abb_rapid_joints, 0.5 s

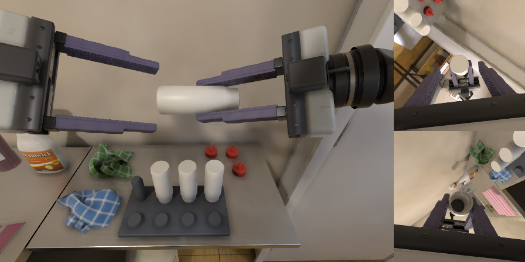R joints 62 46 -33 127 91 -59 -44, 425 -14 1237, 34 88 -33, -71 0 -71, 45. L joints 57 56 -22 127 106 -62 -53, 409 74 1253, 32 -89 -34, 71 -1 70, 85. Torso joints 395. Base. Head 0 37. Camera 157 0 1378, 80 0 -60, 0 -100 0
T_ROB_R: MoveAbsJ [62.0,46.0,-33.1,127.4,90.8,-59.2,-44.5], vmax, fine, tool0;
T_ROB_R: g_MoveTo 44.7;
T_ROB_L: MoveAbsJ [57.2,55.8,-22.5,127.0,106.1,-61.7,-53.4], vmax, fine, tool0;
T_ROB_L: g_MoveTo 84.9;
Set_torso [395.4];
Set_base [0.0,0.0,0.0];
Set_head [0.0,37.1];

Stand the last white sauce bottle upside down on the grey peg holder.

T_ROB_R: MoveAbsJ [61.9,46.0,-33.1,127.4,90.9,-59.1,-44.6], vmax, fine, tool0;
T_ROB_R: g_MoveTo 39.9;
T_ROB_L: MoveAbsJ [59.7,49.6,-29.5,126.9,96.7,-59.7,-49.2], vmax, fine, tool0;
Set_base [-0.2,0.0,0.0];
